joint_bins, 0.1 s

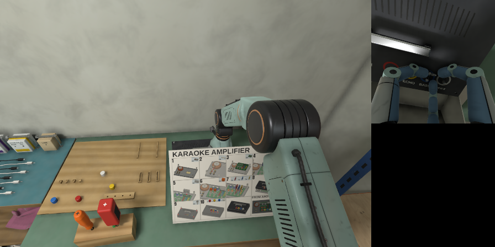R joints -4 50 77 -1 48 105, 591 43 71, -1 -1 -100, -18 -98 1, 22, tips 0 -19 132, 17 9 132, -16 9 132. Torso joints 301. Base. Camera 55 208 762, 75 -1 -66, -2 -100 0

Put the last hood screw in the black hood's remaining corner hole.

129 128 128 128 128 127 33 128 129 130 128 128 130 128 128 130 128 128 128 128
